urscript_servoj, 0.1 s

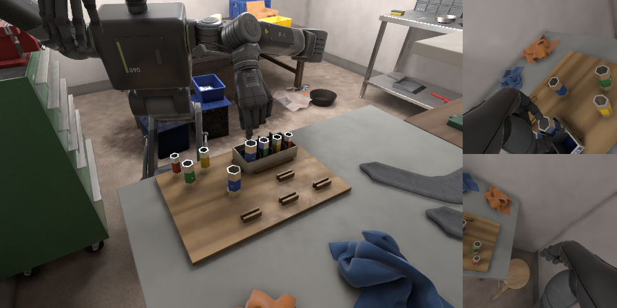R joints 143 21 -84 99 -84 97 -102, 437 -16 337, 0 0 -100, 100 0 0, 96, tips 15 -12 123, 21 106 124, 4 106 125, -13 107 122, -28 104 102. L joints 93 70 -66 126 65 -88 61, 477 298 122, 1 1 -100, -99 -15 -1, 17, tips 15 -25 124, 15 -69 126, 6 -44 71, -10 -40 64, -22 -40 57. Torso joints 171. Camera 1013 225 467, -79 5 -61, 8 100 -2
servoj([2.4952, 0.3658, -1.4678, 1.7227, -1.4581, 1.6931, -1.7737]) # right
rq_move(0) # right
set_thumb([0.015, -0.012, 0.123]) # right
set_index([0.021, 0.106, 0.124]) # right
set_middle([0.004, 0.106, 0.125]) # right
set_ring([-0.013, 0.107, 0.122]) # right
set_little([-0.028, 0.104, 0.102]) # right
servoj([1.6265, 1.2209, -1.1449, 2.1910, 1.1318, -1.5427, 1.0563]) # left
rq_move(211) # left
set_thumb([0.015, -0.025, 0.124]) # left
set_index([0.015, -0.069, 0.126]) # left
set_middle([0.006, -0.044, 0.071]) # left
set_ring([-0.010, -0.040, 0.064]) # left
set_little([-0.022, -0.040, 0.057]) # left
set_torso([0.171])

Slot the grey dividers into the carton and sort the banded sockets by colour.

servoj([1.6251, 1.0948, -1.1404, 2.1796, 1.1423, -1.5253, 0.9967]) # left
set_thumb([0.015, -0.024, 0.124]) # left
set_middle([0.006, -0.044, 0.073]) # left
set_ring([-0.010, -0.041, 0.066]) # left
set_little([-0.022, -0.040, 0.059]) # left
